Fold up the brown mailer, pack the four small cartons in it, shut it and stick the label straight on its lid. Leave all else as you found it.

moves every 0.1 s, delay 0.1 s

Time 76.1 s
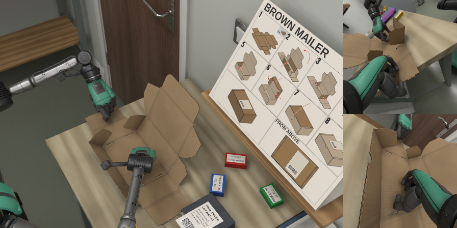C549 R473827473501600502496498600018t517524606i517571607m506544574r490540566l478539560e462768366 L437825534507599490447512584019t516477606i517429608m506457574r490460566l479461560e352792525

L506501493
L505499494t501500501
L504496497497500499500
Rt501497502 L503491499493500497500
L503487500490500494500
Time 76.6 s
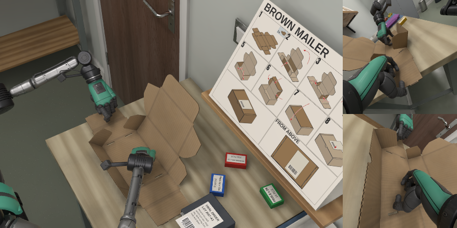C549 R473827473501600502496498600018t517524606i517571607m506544574r490540566l478539560e462768366 L439823532510598485447518583019t517477607i517429608m506457574r490460566l479461560e352793524

L503484498486500491500t500500499
L504483497483500490500
L505482495480500488500
L507483493479500488500
L509492489485500491500
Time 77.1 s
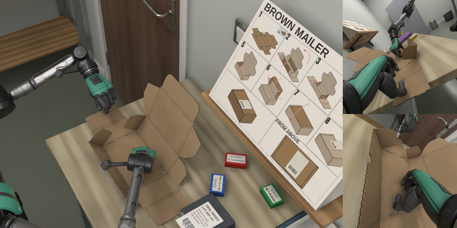C549 R473827473501600502496498600018t517523606i517570607m506544574r490540566l478539560e462768366 L441813529527587459454549574019t517477606i517429608m506457574r490460566l479461560e353795522

Rt501497501 L510500488493500496500
L507503492
hold
Rt501498501
Ri498510506
L502500501
L502494501
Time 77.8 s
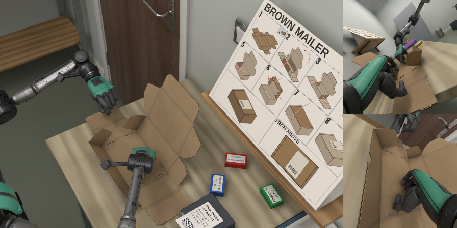C549 R473827473501600502496498600019t517523605i517570607m506544574r490540566l478539560e462768367 L443812524532581451457559569019t517477606i517429608m506457574r490460566l479461560e355797519

L501489502502500502500
Rt501499501 L499492506506500504500
Ri498511506 L497500509511500507500
Rt501498501 L495507512516500510500
L493512514520500513500
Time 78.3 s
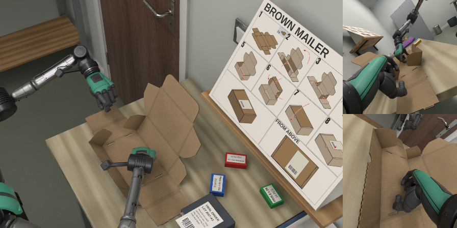C549 R473827473501600503496497600019t517523605i517570607m506544574r490540566l478539560e462768366 L442809527526588460453548574019t517477606i517429608m506457574r490460566l479461560e354794523

L491519517525500516500
L490524519527500518500
L494518514519500512500
Rt500498500 L499507506508500505500
L501502501
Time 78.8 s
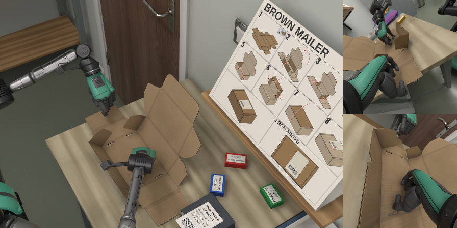C549 R473827473500600503496497600019t517523605i517570607m506544574r490540566l478539560e462768366 L437818535503600495446506584019t517477606i517429608m506457574r490460566l479461560e352790527

hold
Rt501498501
hold
Ri497512506 L502507501
Rt501497501 L502518500
L501523500
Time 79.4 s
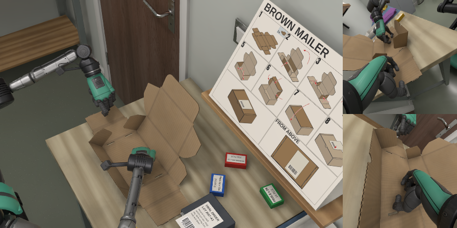C549 R473827473501600503496497600019t517523605i517570607m506544574r490540566l478539560e462768366 L437820535503600496447505584019t517477606i517429608m506457574r490460566l479461560e352791527

L501521501
L502514501
hold
Rt502496500
Lt499500501
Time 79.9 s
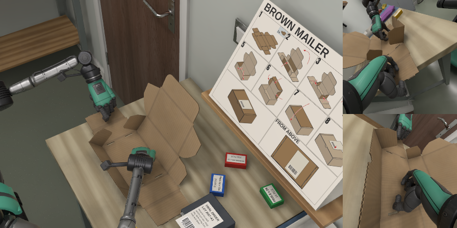C549 R473827473501600502496498600020t517522605i517571607m506544574r490540566l478539560e462768366 L437825535504600496447505584019t517477605i517429607m506457574r490460566l479461560e352792526

hold
R500516498t502496501i498511506 L502505499497500499500t499500502i499500501
L504502497492500496500
L505501495491500495500
L507501493
L506501493
Rt502496501 L505498495498501500500
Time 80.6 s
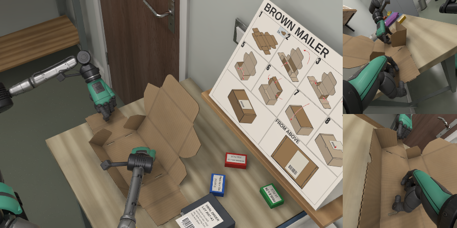C549 R473827473501600502496498600021t518521605i517570607m506544574r490540566l478539560e462768367 L438824533509599488447515583019t516477606i517429608m506457574r490460566l479461560e352793525

L503494498495500498500
L503489500491500495500
Ri497511506 L503485499488500493500t501500499
Rt502495501 L504483498484500491500
Rt503495501 L505483496481500489500
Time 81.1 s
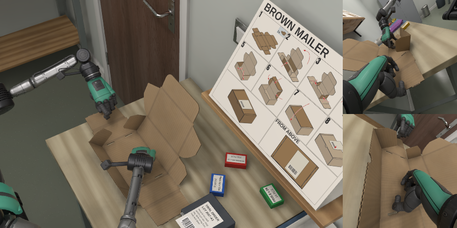C549 R473827473501600502496498600021t518521605i517570607m506544574r490540566l478539560e462768367 L439819531516595475449530581019t517477607i517429608m506457574r490460566l479461560e353794523

L506482494479500487500
R500517497 L508487491482500489500
L509496488489500494500
Rt502495500 L509502489
hold
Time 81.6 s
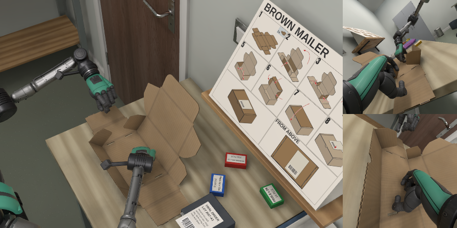C549 R473827473501600502496498600021t518521605i517570607m506544574r490540566l478539560e462768367 L442812526531581451457558569019t517477606i517429608m506457574r490460566l479461560e355796520

Rt502494500i497512506 L503502499500500500500
L502502501
hold
L501498502
Rt502494500i497513506 L501490502501500501500
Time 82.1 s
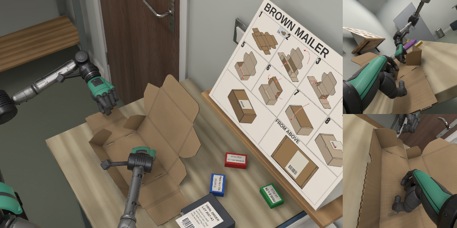C549 R473827473501600502496498600021t518521605i517570607m506544574r490540566l478539560e462768367 L443812524532581450457559568019t517477606i517429608m506457574r490460566l479461560e355797519

L500489504504500503500
L499495506508500506500
L496504510513500509500
Rt502494501i497514506 L494509513518500511500
L492516516523500515500
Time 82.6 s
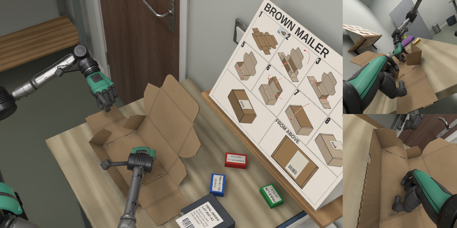C549 R473827473501600502496498600021t518520606i517570607m506544574r490540566l478539560e462768367 L441810528524590463452544576019t517477606i517429608m506457574r490460566l479461560e354794523

L491523519528500518500
Rt502494500 L492521517524500515500
L496512509513500508500
L500504503
L502501501
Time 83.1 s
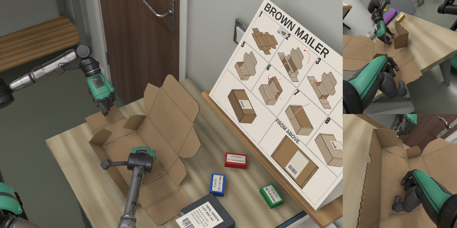C549 R473827473501600502496498600021t518520606i517570608m506544574r490540566l478539560e462768367 L437818535503600495446506584019t517477606i517429608m506457574r490460566l479461560e352790527

hold
Ri497515505 L502507501
L502518500
L501524500
L502522501
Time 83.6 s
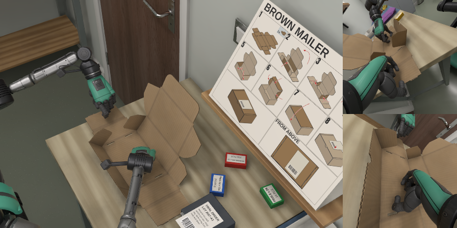C549 R473827473501600502496498600022t518520606i517571608m506544574r490540566l478539560e462768367 L436823535503600495446505584019t517477606i517429608m506457574r490460566l479461560e352791526

L502514501
hold
L501507500
Ri497513505
Li500500501
Ri497512505 L502505500497500499500t499500502
R500516498 L503503499493500496500
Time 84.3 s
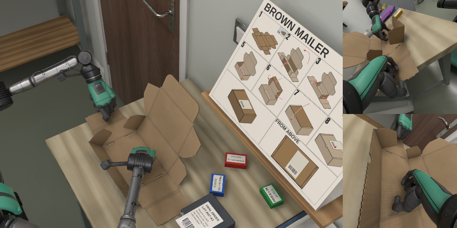C549 R473827473501600502496498600022t518520606i517572608m506544574r490540566l478539560e462768367 L437825535504600496446506584018t517477605i517430607m506457574r490460566l479461560e352792526

L504502497491500496500
L505502494
L506503493498501499500
R500516497i498511505 L506504493
L505502495499500500500
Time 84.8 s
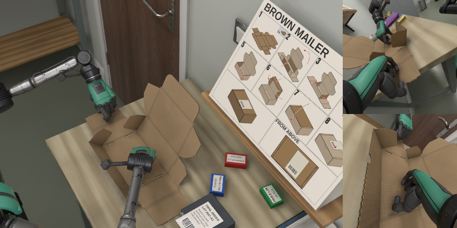C549 R473827473501600502496498600023t518520606i517572608m506544574r490540566l478539560e462768367 L438825533509599488447515584019t516477606i517430608m506457574r490460566l479461560e352793525

L504499497498500500500
L503494498495500498500t501500501
L503489499491500495500
Ri498510505 L503486499487500492500t501500500
L504484498484500490500t500500499
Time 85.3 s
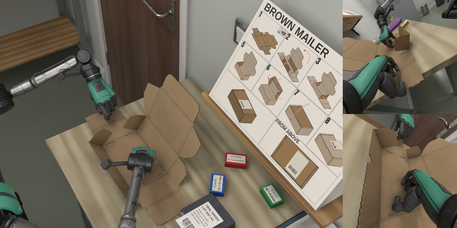C549 R473827473501600502496498600023t518519606i517572608m506544574r490540566l478539560e462768367 L439820531515596477449528581019t517477607i517430608m506457574r490460566l479461560e352793524

L505483496481500489500
L506482494479500488500
L508488491482500490500
Ri498509505 L509497488490500494500
L508502489496500498500
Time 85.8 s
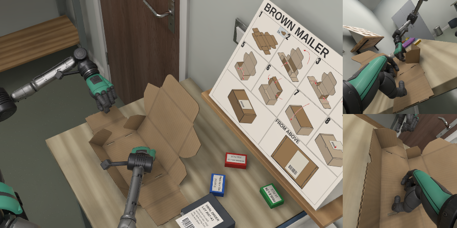C549 R473827473501600502496498600023t518519606i517572608m506544574r490540566l478539560e462768367 L442812526531582452456557569019t517477606i517430608m506457574r490460566l479461560e354796521

L505503495
hold
L502502501500500500500
Ri498509505
L502497501
Ri498508505 L501490502501500501500
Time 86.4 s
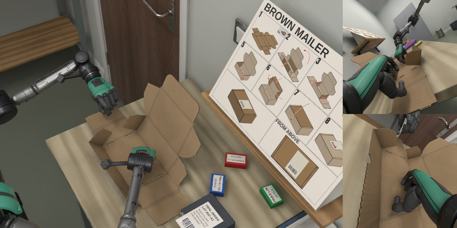C549 R473827473501600502496498600023t518519606i517571608m506544574r490540566l478539560e462767367 L443813524532581450457559568019t517477606i517430608m506457574r490460566l479461560e355797519

L500489504504500503500
L498495506508500506500
L496503510513500509500
L494509513519500511500
L492515516524500514500
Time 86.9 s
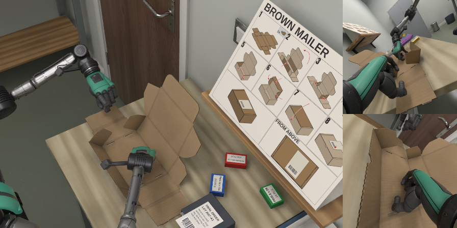C549 R473827473501600502496498600023t518519606i517571608m506544574r490540566l478539560e462767367 L441811528522592466451540577019t517477606i517430608m506457574r490460566l479461560e353794523

L490522519528500518500
L492520517524500516500
L496511509
L500503503
L501501501500500500500
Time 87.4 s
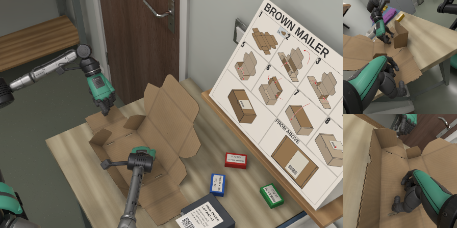C549 R473827473501600502496498600023t518519606i517571608m506544574r490540566l478539560e462767367 L437818535503600495447506584019t517477606i517430608m506457574r490460566l479461560e352790527

Ri498508505
L502507500
L502518500
L501524500
L501521500
L502513500
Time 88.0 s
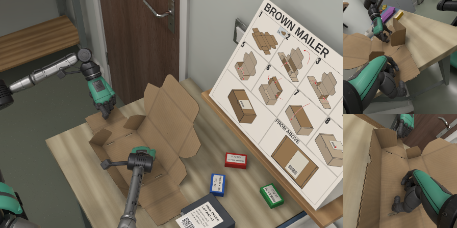C549 R473827474501600502496498600023t518519606i517571608m506544574r490540566l478539560e462768367 L436823535503600495447506584019t517477606i517430608m506457574r490460566l479461560e352791526

Ri498507504 L502507500
hold
Lt500499500
hold
L502504500498500499500
L502501499493500497500i499499502
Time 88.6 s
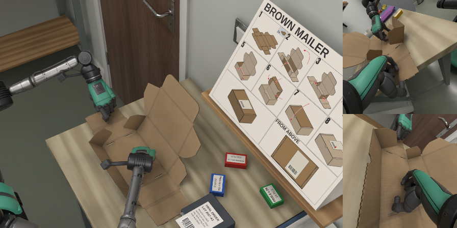C549 R473827473501600502496498600023t518519606i517571608m506544574r490540566l478539560e462768367 L437826535504600495447507584019t517478607i517430607m506457574r490460566l479461560e352792526

L504500497492500496500
R500517496 L506500494494500497500t500498499
L507501491
L507501490t500496498i500500499
L508500490
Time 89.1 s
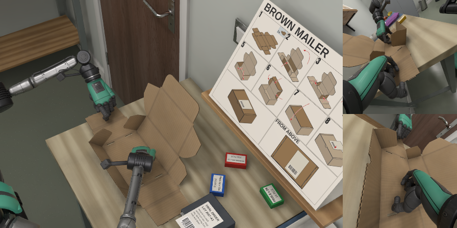C549 R473827474501600501496499600024t518518606i517570608m506544574r490540566l478539560e462767367 L437825534509599487447515583022t517481608i517430608m506457574r490460566l479461560e351793525

L507497491499501500500t500493497
L506492492496501498500t500491496
L506487492491501495500t500493496i500500501
L507485492487500492500t500491496i501503500m500500499r500500499l500500499
L507483491484500490500t500488496i501506499m500500497r500500497l500500497
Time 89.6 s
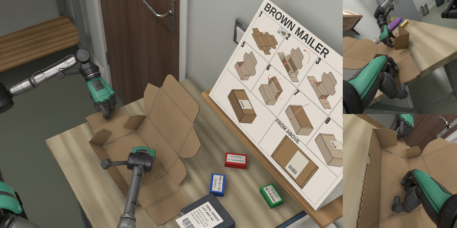C549 R473827474501600501496499600024t518518606i517570608m506544574r490540566l478539560e462767367 L438821532513597479448524582023t517482608i517431607m506457574r490460566l479461560e352793525

L508482490481500488500t500486495i501508497l501500497
R500517496i498508504 L508482490479500487500t500490497i500505498m500500497r500500497
L509487489482500489500t500500501i499494502m500500502r500500502l500500502
L510496487489501494500t500504502r500500502l500500502
L510502488t500505502
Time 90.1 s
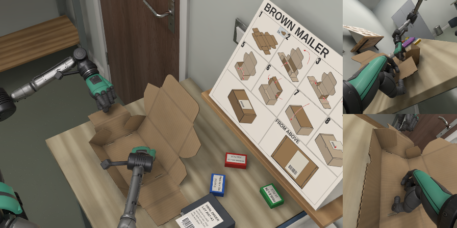C549 R473827473501600501496499600023t518519606i517571608m506544574r490540566l478539560e462768367 L442812527531582452456557569014t517475605i518434606m506457572r490460564l479461558e354796521

L507502493m500500502r500500501l500500501
Lt500501501i500499500m500500501
hold
hold
L502501500501499501500i500505501
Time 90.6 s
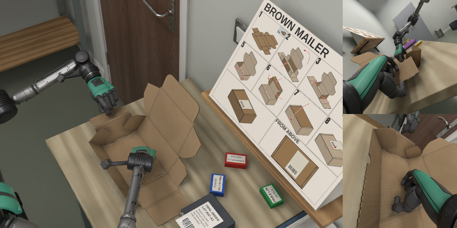C549 R473827473501600501496499600023t518519606i517571608m506544574r490540566l478539560e462767367 L443813524531581451457558569020t517478607i517430607m506457574r490460566l478461559e355797519

L501500502503499502500t499500499i500505500
L500499503504499503500t500500499i501505500
L501498502504499503500i501505500
L501498502504498503500i501505500
L500499503504499503500i500505500
